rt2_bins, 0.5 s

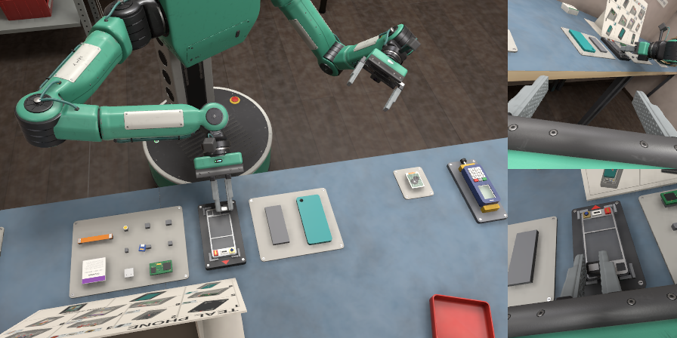R 647 -325 864, 74 -37 -56, -45 -89 0, 18. L 615 176 914, 36 -92 -19, -85 -40 34, 110. Base. Camera 1087 -582 1755, -45 35 -82, 60 80 2

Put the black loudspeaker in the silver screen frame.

0 128 128 126 128 128 128 227 128 128 128 128 128 128 0 128 128 128
